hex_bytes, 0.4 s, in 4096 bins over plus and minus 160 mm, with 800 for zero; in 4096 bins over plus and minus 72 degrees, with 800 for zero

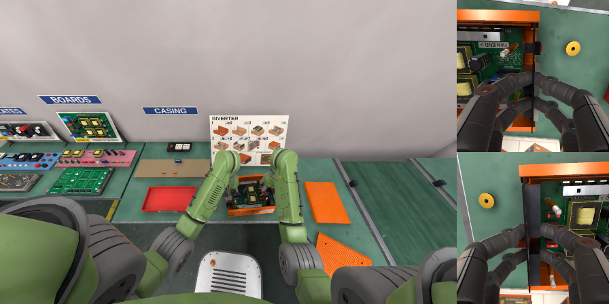R 199 699 315, 0 100 0, -100 0 -8, 10, tips 18 -12 146, 18 14 146, -18 14 146, -18 -12 146. L -4 688 301, 0 100 0, -100 0 -8, 0, tips 18 5 145, 18 -6 146, -18 -5 146, -18 6 146. Base. Head 7 52. Camera 1598, 0 79 62, 100 0 0

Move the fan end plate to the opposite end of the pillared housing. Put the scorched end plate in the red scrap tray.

80180054F800800800FFB8008008008008008008008008008008008008027FA548800800800FED800800800800800800800800800800800800800800800800800
